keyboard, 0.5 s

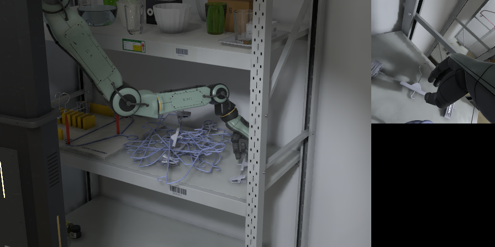R 209 843 1943, -8 99 10, 96 10 -26, 28, tips 20 33 149, 31 80 150, 8 79 150, -13 48 79. Base. Camera 901, 0 35 94, 100 1 0

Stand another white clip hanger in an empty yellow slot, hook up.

> d2 r38 s2
